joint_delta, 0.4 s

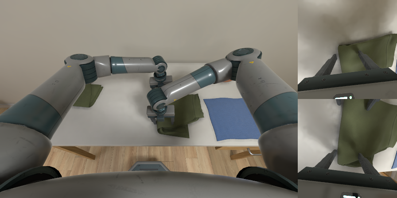R joints 80 18 -112 125 -112 87 115, 407 -85 852, 5 -20 -98, -8 -98 19, 90. L joints 75 8 -97 81 82 -70 -110, 588 -95 852, -5 -18 -98, -8 -98 18, 90. Torso joints 774. Base. Head 0 55. Camera 129 -1 1487, 57 0 -82, 0 -100 0

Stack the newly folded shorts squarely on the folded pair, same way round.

R496501497498493498499500 L494500500497496507497500 B500500500
